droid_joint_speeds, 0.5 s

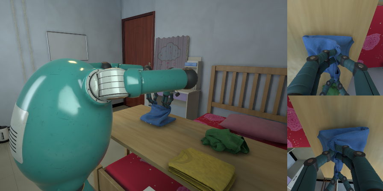R joints 94 48 -73 79 92 -75 -124, 589 -108 942, 14 19 -97, -99 12 -12, 0, tips 0 -9 146, 12 7 146, -12 6 147. L joints 101 34 -77 65 98 -74 -136, 596 19 942, 8 -21 -97, 99 -10 11, 0, tips 0 10 146, 12 -4 147, -12 -4 147. Torso joints 463. Base. Camera -298 -691 1273, 72 65 -24, 67 -74 1

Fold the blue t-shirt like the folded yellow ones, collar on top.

[-0.05, -0.12, -0.08, -0.26, -0.01, 0.14, -0.17, 1.00, 0.000, 0.000, 0.000, 0.000, 0.000, 0.000, 0.000, 0.000, 0.000, -0.09, -0.18, -0.01, -0.35, -0.05, 0.08, -0.21, 1.00, 0.000, 0.000, 0.000, 0.000, 0.000, 0.000, 0.000, 0.000, 0.000, -0.001, 0.000, 0.000, 0.000]
